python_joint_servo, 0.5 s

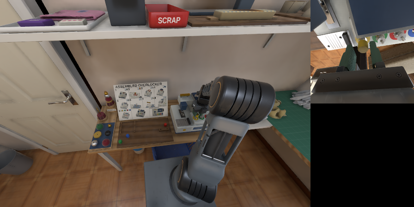R joints 29 16 116 -1 48 -26, 406 -190 191, 0 -1 -100, -3 -100 1, 33. Torso joints 521. Base. Camera 19 155 749, 68 -10 -73, -14 -99 0
arm.servo_j([0.499, 0.274, 2.028, -0.010, 0.836, -0.458])
arm.gripper.move(0.033)
torso.move(0.521)
base.move(0.000, 0.000, 0.000)

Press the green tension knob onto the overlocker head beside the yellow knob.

arm.servo_j([0.296, 0.127, 2.147, -0.010, 0.866, -0.254])
arm.gripper.move(0.039)
